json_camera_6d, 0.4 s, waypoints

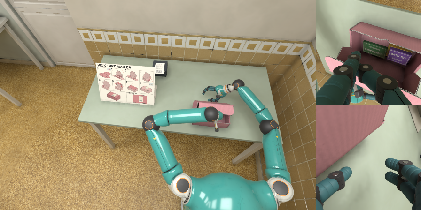R 356 -64 1287, -62 26 74, -59 -78 -22, 50, tips 0 -34 145, 12 33 147, -12 33 147. L 347 74 1057, 41 13 90, -91 16 39, 0, tips 0 -19 141, 12 -20 157, -12 -23 158. Base. Camera 1174, -3 -51 -86
{"right": {"position": [0.356, -0.064, 1.287], "rotation": [-0.518, 0.572, -0.636, -0.587, -0.778, -0.222], "gripper": 0.050, "thumb": [0.000, -0.034, 0.145], "index": [0.012, 0.033, 0.147], "middle": [-0.012, 0.033, 0.147]}, "left": {"position": [0.347, 0.074, 1.057], "rotation": [0.096, 0.979, -0.182, -0.907, 0.162, 0.390], "gripper": 0.000, "thumb": [0.000, -0.019, 0.141], "index": [0.012, -0.020, 0.157], "middle": [-0.012, -0.023, 0.158]}, "base": [0.000, 0.000, 0.000]}

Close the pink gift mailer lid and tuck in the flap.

{"right": {"position": [0.353, -0.064, 1.289], "rotation": [-0.518, 0.570, -0.637, -0.587, -0.779, -0.220], "gripper": 0.050, "thumb": [0.000, -0.034, 0.145], "index": [0.012, 0.033, 0.147], "middle": [-0.012, 0.033, 0.147]}, "left": {"position": [0.343, 0.052, 1.052], "rotation": [0.028, 0.667, -0.745, -0.712, 0.536, 0.454], "gripper": 0.000, "thumb": [0.000, -0.033, 0.131], "index": [0.012, -0.014, 0.155], "middle": [-0.012, -0.018, 0.158]}, "base": [0.000, 0.000, 0.000]}
